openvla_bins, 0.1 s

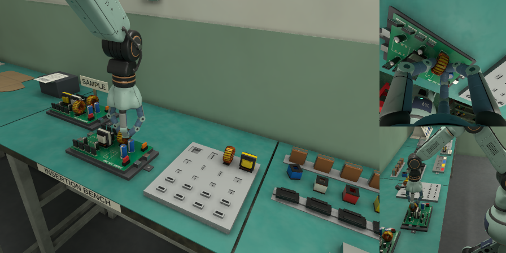R -185 18 731, -9 87 49, 89 29 -35, 15, tips 0 -23 146, 6 10 141, -7 9 141. Base. Camera 432, 6 -87 -48

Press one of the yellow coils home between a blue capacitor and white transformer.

128 129 128 128 128 128 0 128 130 127 127 127 127 130 128 126 128 128 128
